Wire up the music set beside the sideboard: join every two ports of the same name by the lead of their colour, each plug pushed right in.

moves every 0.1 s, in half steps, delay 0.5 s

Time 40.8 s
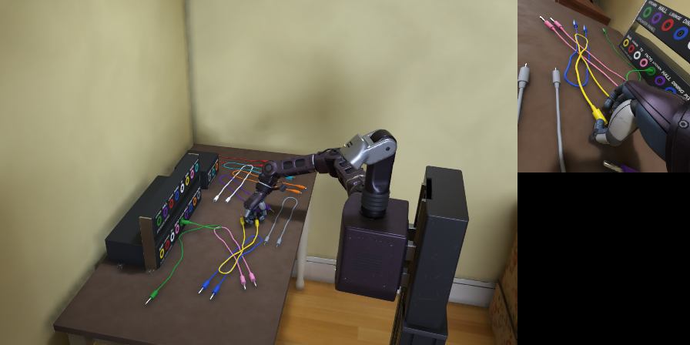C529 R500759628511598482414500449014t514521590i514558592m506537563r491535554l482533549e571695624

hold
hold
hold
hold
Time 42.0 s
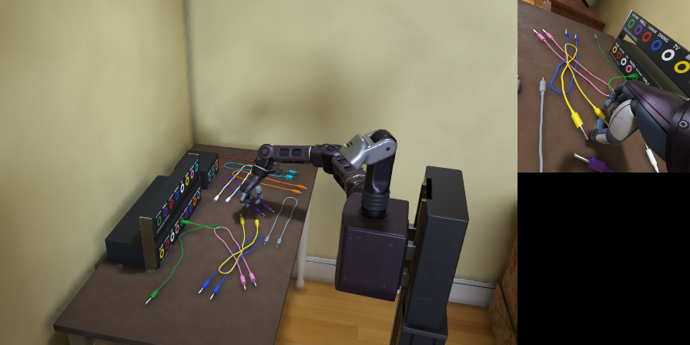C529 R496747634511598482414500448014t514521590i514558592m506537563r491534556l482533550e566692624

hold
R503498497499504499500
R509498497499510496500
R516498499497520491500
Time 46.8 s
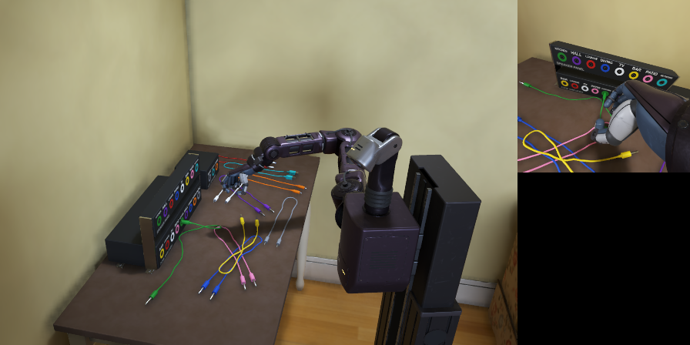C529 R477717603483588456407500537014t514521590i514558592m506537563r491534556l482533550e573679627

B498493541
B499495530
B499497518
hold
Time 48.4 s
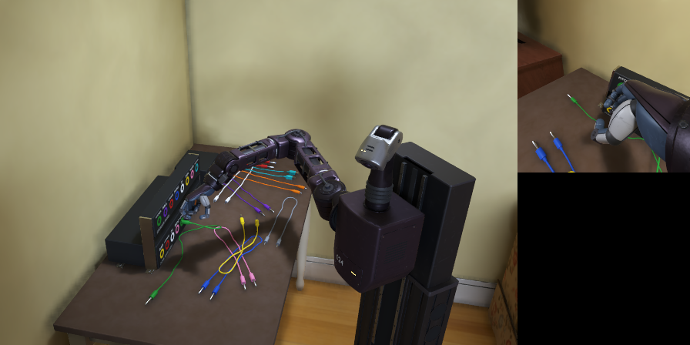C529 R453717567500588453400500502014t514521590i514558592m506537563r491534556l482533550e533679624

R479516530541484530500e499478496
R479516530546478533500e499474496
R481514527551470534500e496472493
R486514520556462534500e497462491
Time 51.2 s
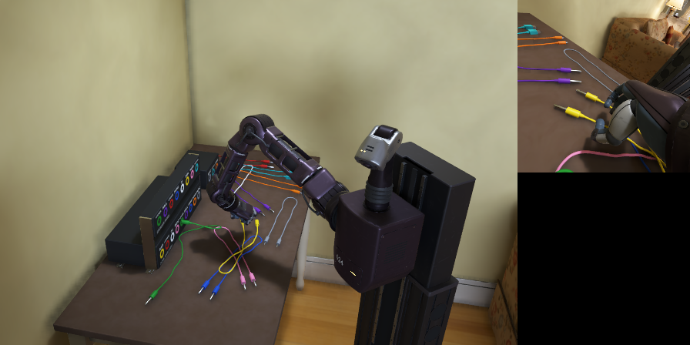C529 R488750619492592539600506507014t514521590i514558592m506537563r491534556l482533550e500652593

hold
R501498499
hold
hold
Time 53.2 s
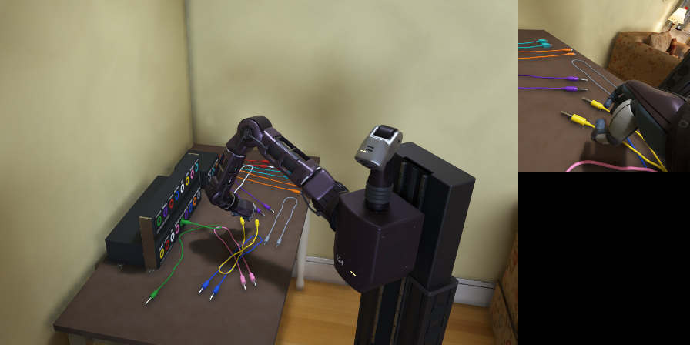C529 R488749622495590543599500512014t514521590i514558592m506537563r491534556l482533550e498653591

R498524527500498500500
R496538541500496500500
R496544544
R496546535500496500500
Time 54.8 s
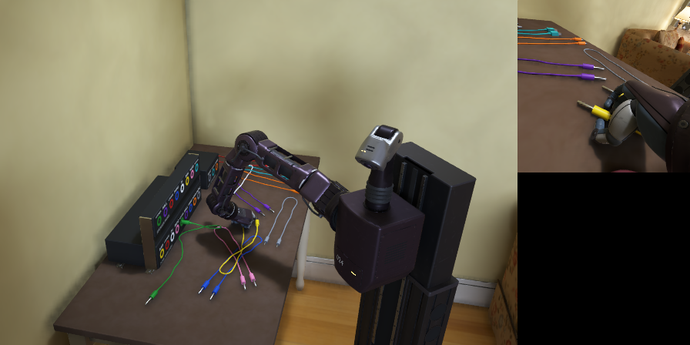C529 R487764632494590544599500515013t514521590i514558591m506537562r491534556l482533550e496668598

R500500500500502500500t500502500i500498500
R499498501500506500500t501506498i501495498m500500498r500500498l500500499
Rt500509496i501492496m500500497l500500498
Rt501509497r500500497
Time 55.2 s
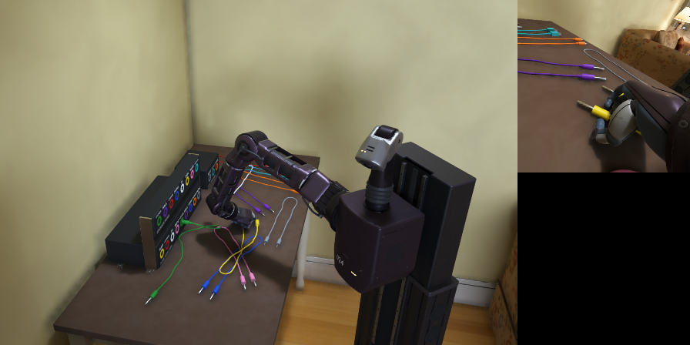C529 R487764632494590544599500515013t514521590i514558591m506537563r491534556l482533550e496668598

R500498497t501507498i501494498m500500497l501500498
Rt500503500i500497500r500500498l501500498
Rt500500501i500499500m500500497r500500498
Rr500500498l500500498
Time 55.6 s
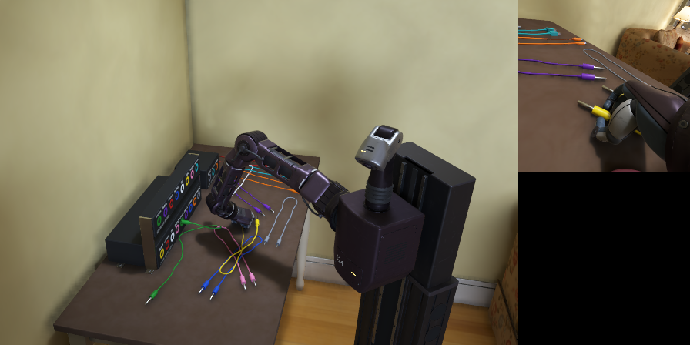C529 R487764632494590544599500513008t515525590i515554591m506537562r491534555l482533550e496668598

Rt500503499i500496499m500500497r500500498
R501496499r500500498l500500498
R501480499m500500498r500501498l500501498
R501464499t500504499
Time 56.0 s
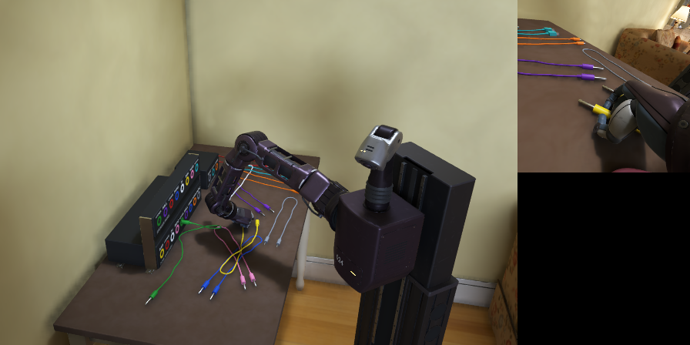C529 R487764632495590544599500512002t515529589i515551590m506537558r492533552l483533547e496668598

R501456499i501496499
R501460499r500501499l500501500
R501474499
hold
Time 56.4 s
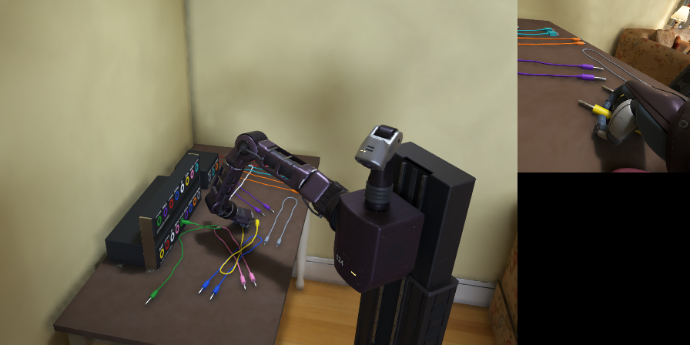C529 R487764632495590544599500512003t515528590i515551591m506537555r492533550l482533545e496668598

hold
hold
hold
hold
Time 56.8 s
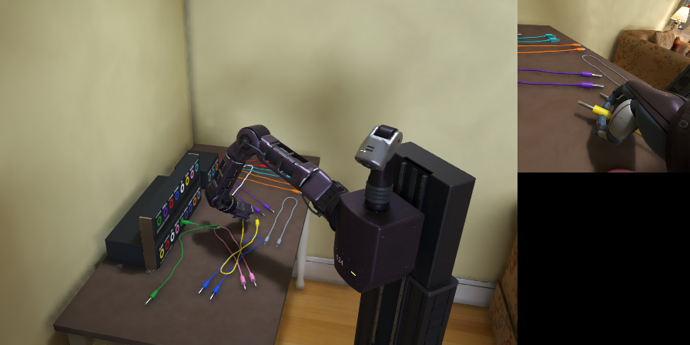C529 R487757632494590544599500512003t514528590i515551591m506537554r492534548l482534544e498662597

hold
hold
hold
hold
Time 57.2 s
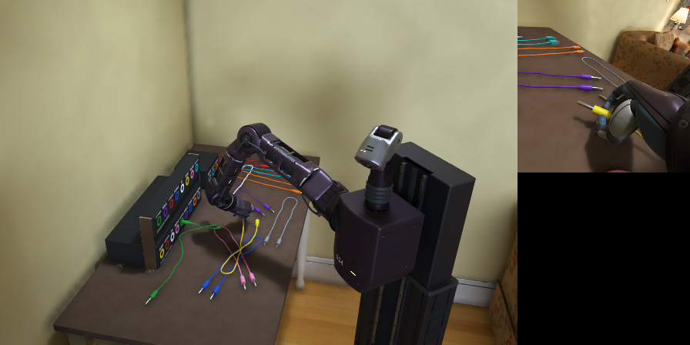C529 R487755632495590544599500512003t514528590i516551591m506537554r492535548l482535544e498661597

hold
R501480499
R500462500t502507497i501494497r500501500
R499452499t502509496i501492496m500501499
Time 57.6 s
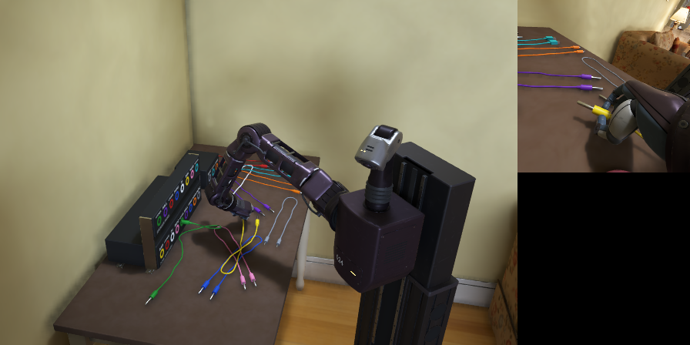C529 R487755632495590544599500512003t514528590i516550591m506537554r492535548l482535544e498661597

R501460499r500501499l500500499
R501474499t501509496i501491496
hold
hold
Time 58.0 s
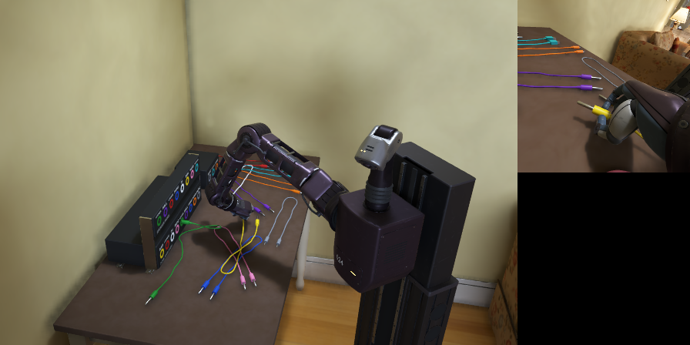C529 R487755632495590544599500512003t514528590i516550591m506537554r492535548l482535544e498660597

hold
hold
B501501501
B507507506
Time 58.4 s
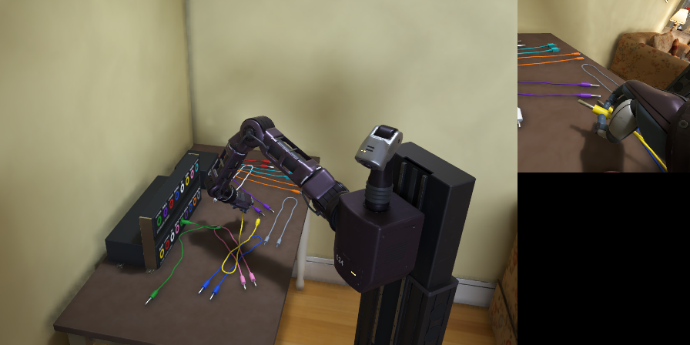C529 R487747632494590544599500512002t515529590i515550591m506538553r492536547l482535543e501654596

B516516515
B526527524
B534536532
B540542538
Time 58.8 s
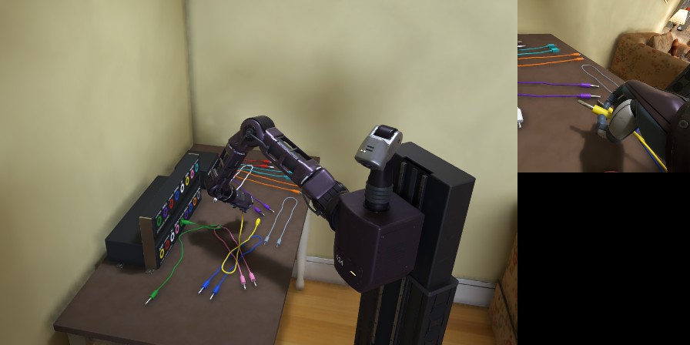C529 R487747632495590544599500512002t515529590i515550591m506538553r492536547l482535543e501654595

B543545541
B543546542
B540544539
B536538534
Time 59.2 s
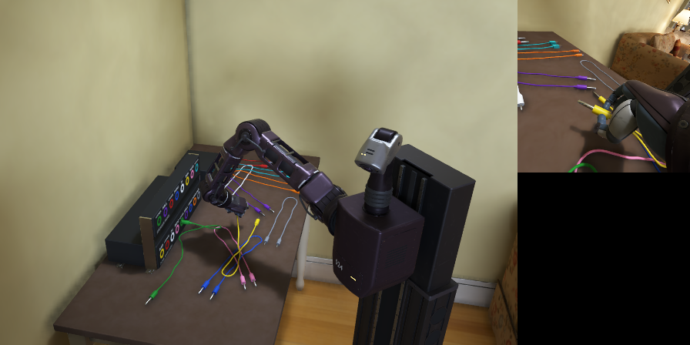C529 R480747621493590543599500516002t515529590i515550591m506538553r492536547l482535543e495654584

B530530527
B521521520
B512512510
hold
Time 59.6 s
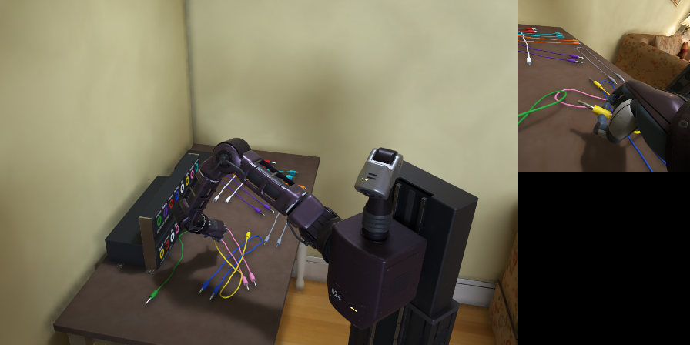C529 R462747583488590543596500527002t515529590i515550591m506538553r492536547l482535543e481654549

hold
hold
hold
hold
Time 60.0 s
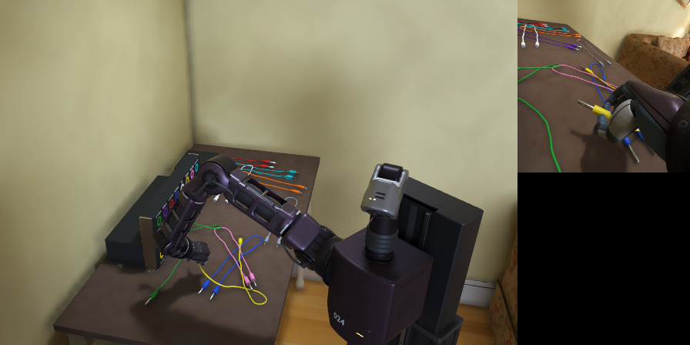C529 R452747558485590540594500535002t515529590i515550591m506538553r492536547l482535543e474654523

hold
hold
hold
hold
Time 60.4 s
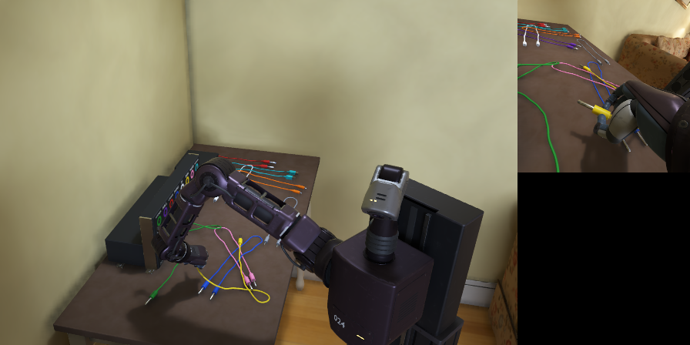C529 R452747554484590541593500536002t515529590i515550591m506538553r492536547l482535543e473653519

hold
R500502497500498500500
R500502500500492500500
R500502503500484500500
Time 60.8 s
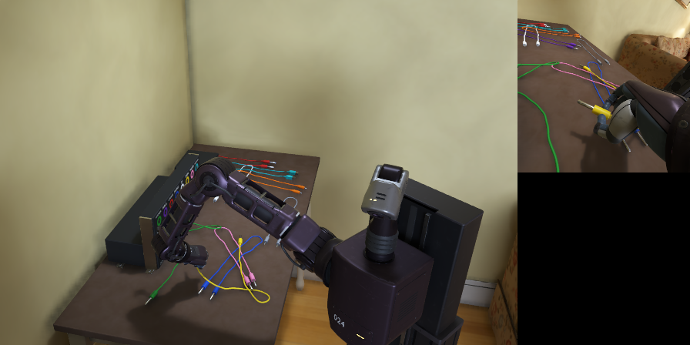C529 R452747554484590541593500536002t515529590i515550591m506538553r492536547l482535543e473653519

R499502507500474500500
R499502513501468501500
R499502516503464500500
R500502517503462500500
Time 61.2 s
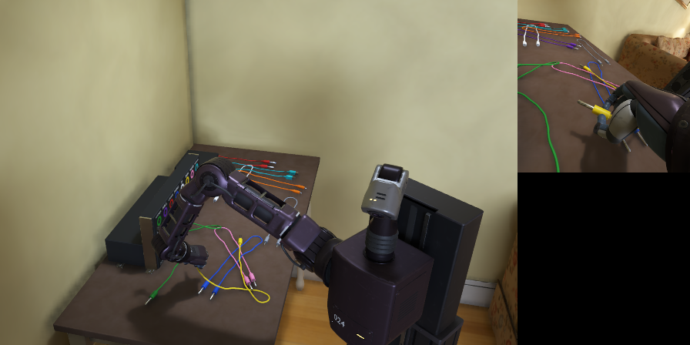C529 R452747554484590541593500536002t515529590i515550591m506538553r492536547l482535543e473653520

R499502516500460500500
R500500517500460500500
R499500516500462500500
R499500516501462501500
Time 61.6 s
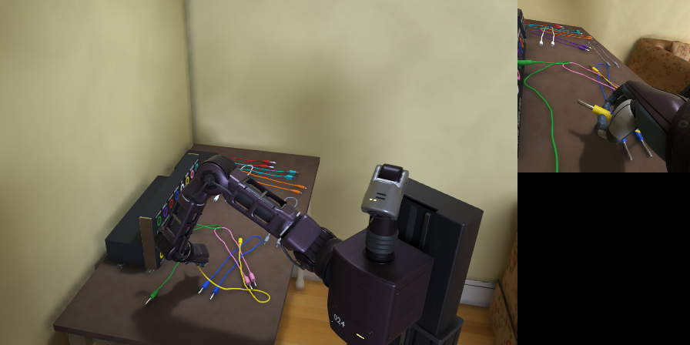C529 R451747556478590538587500550002t515529590i515550591m506538553r492536547l482535543e474651519

R496502516501462501500
R497504517501462501500i502491494
R496508516500462500500
R496512516500462500500
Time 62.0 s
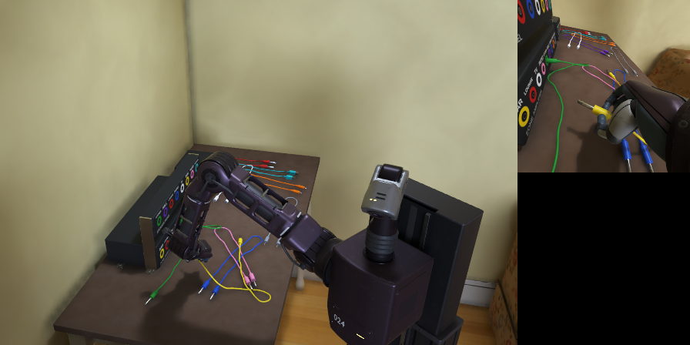C529 R451747560468590532571500571002t515529590i515550591m506538553r492536547l482535543e475648517

R486518517500464500500
R476524518501468501500e505532548
R460528517501478501500e494542537
R449528514501488501500e487546524
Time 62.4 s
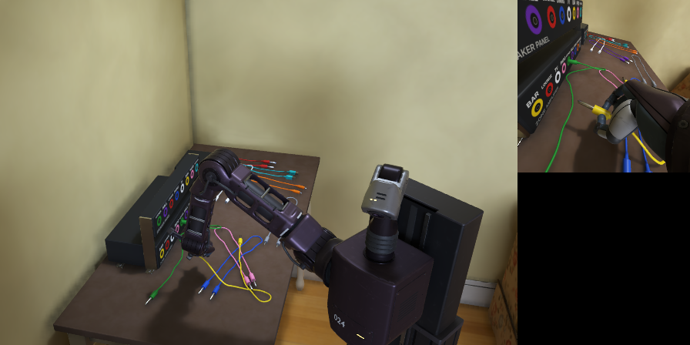C529 R450747563461589523550500586002t515529590i515550591m506538553r492536547l482535543e476647517

R448526510
R456520507500498500500i502491495
R475512503
hold
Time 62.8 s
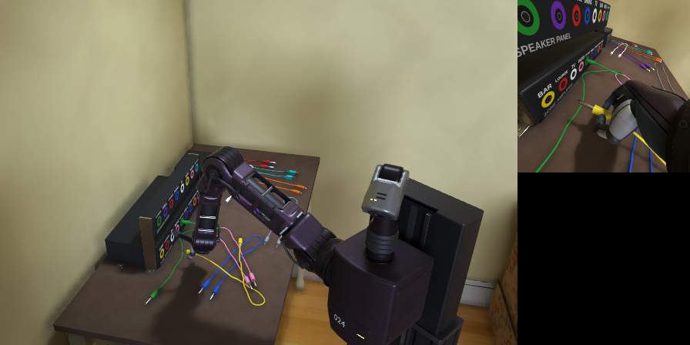C529 R447750567457589512528500596002t515529590i515550591m506538553r492536547l482535543e478649523

hold
R499500496
hold
hold
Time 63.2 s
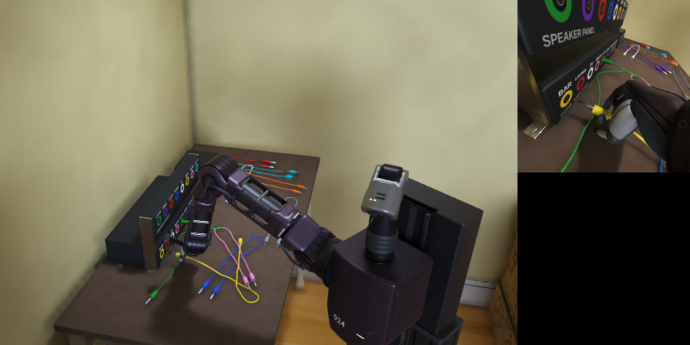C529 R438755570456589510523500597002t515529590i515550591m506538553r492536547l482535543e475656525

hold
hold
hold
R499502496
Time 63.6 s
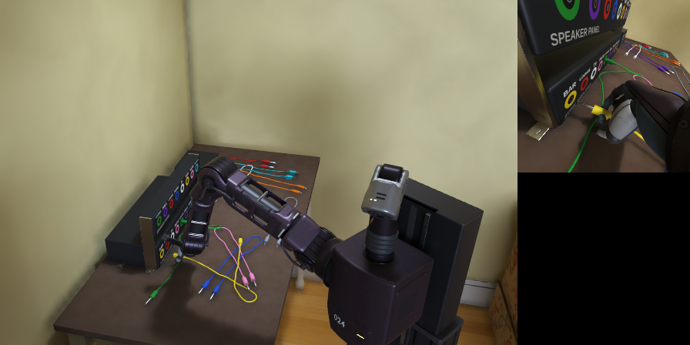C529 R437756570456589510522500597002t515529590i516550591m506538553r492536547l482535543e475656525

hold
hold
hold
hold
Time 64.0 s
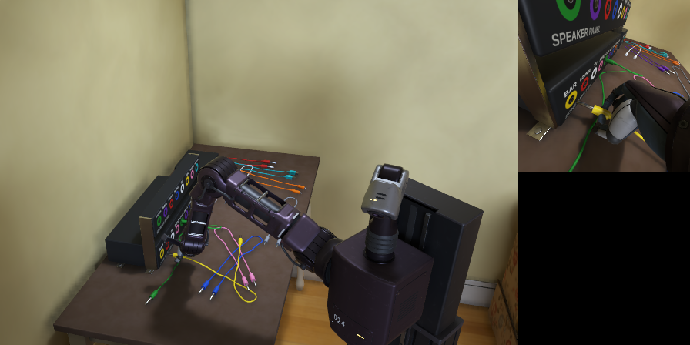C529 R437756570456589510522500597002t515529590i516550591m506538553r492536547l482535543e474656525

hold
hold
R497500497500502497500
R494500497499502493500
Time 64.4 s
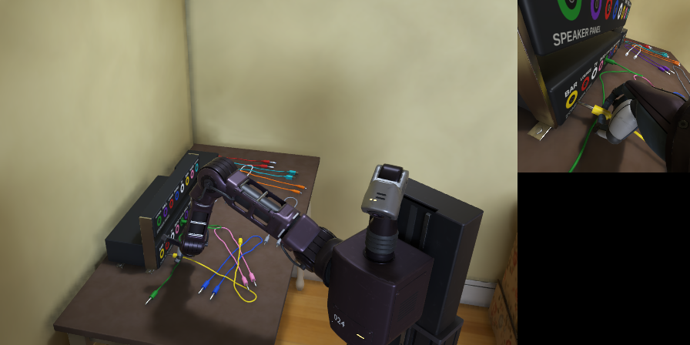C529 R436756570456589510522500597002t515529590i516550591m506538553r492536547l482535543e474656525

R490498496499502490500
R487498496497502491500
R484498499
R484500501e493518501
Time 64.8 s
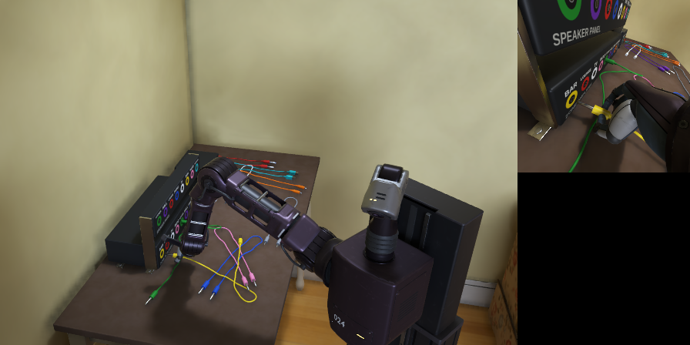C529 R437756570456589510522500597002t515529590i516550591m506538553r492536547l482535543e474657525

R492502500504500510500e499518516
R497502497507500521500
R501502496508500528500
R499502496506500528500
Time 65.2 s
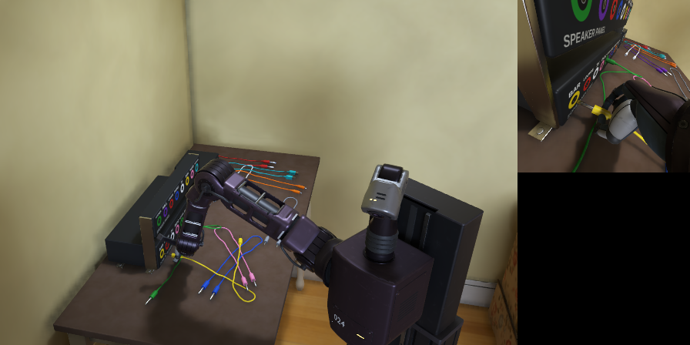C529 R435756570461591510524500597002t515529590i516550591m506538553r492536547l482535543e472657521

R499502496504500518500
R499502496503500509500
hold
R499500496
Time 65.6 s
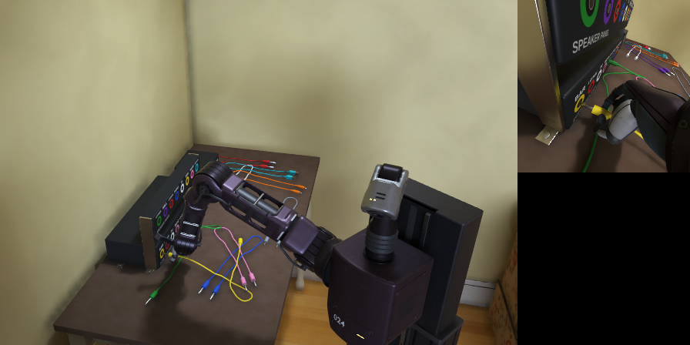C529 R433755571456589511524499597002t515529590i516550591m506538553r492536547l482535543e472658521

hold
hold
Rt502508497
hold
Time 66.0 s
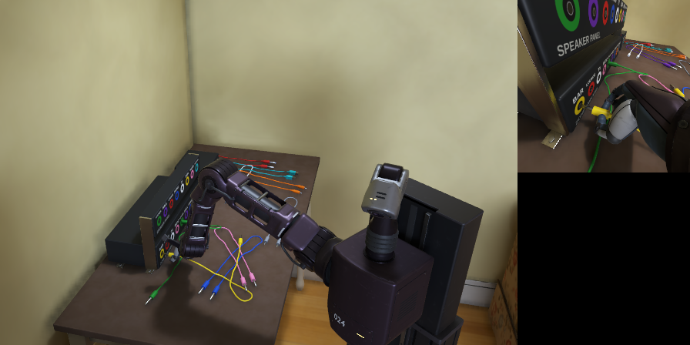C529 R432755571445582514524500597002t515529590i516550591m506538553r492536547l482535543e475659527

hold
R500500494500504500500t502510495i501490494
R499498493500506500500t502512494i502488493
R492498494t502513494
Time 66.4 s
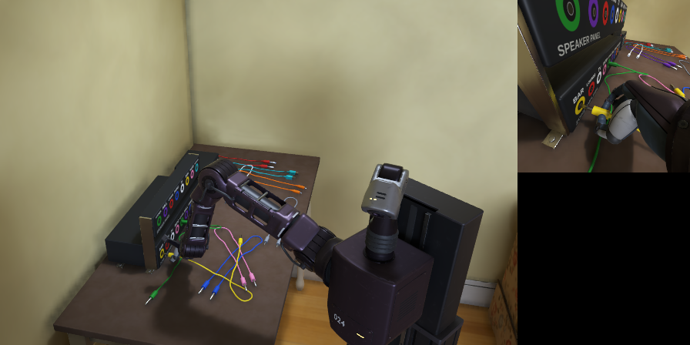C529 R432755571444582514524500597002t515529590i516550591m506538553r492536547l482535543e475659527

R484500499
R480500500499504501500
R482500498t502514493i503486491
R480500497500506500500t504516491i504484489
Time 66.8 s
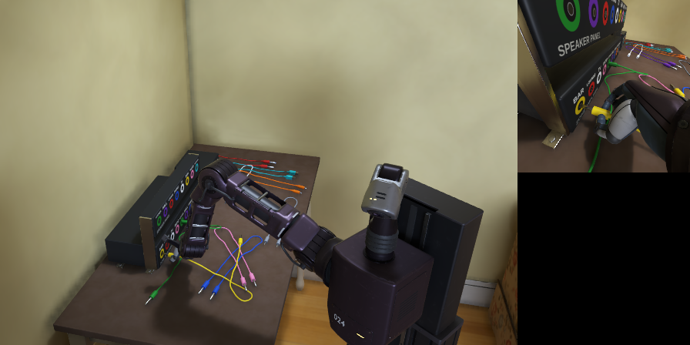C529 R432755570445582514525500597002t515529590i515550591m506538553r492536547l482535543e475659527

R480502497500506500500t504519489i504482487
R479500498501508501500t505521487i505480485
R477500497501506501500t506523484i506478482e493520501
R476500498500506500500t505525481i506476481e493518499
